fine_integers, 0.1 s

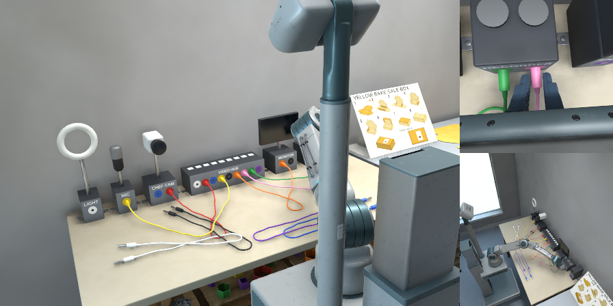R 722 -426 54, 49 -12 -86, 0 -99 14, 17. Base. Camera -633 594 703, 86 -37 -35, -42 -91 -6
72197,-42565,5401,29044,495,7646,1736,0,0,0

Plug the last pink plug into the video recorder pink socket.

72361,-42471,5374,29018,507,7773,2761,29,0,-3
